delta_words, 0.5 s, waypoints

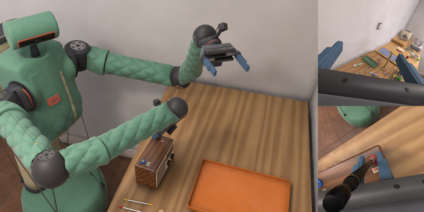R -10 1027 1066, -35 90 26, 59 0 81, 25. L 232 635 966, 31 7 -95, -95 -7 -32, 110. Base. Camera 1171, 0 63 77, 100 0 0

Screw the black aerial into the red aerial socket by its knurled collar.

R down 1 away 2 ccw 39 L away 2 tipaway 0 B500500500
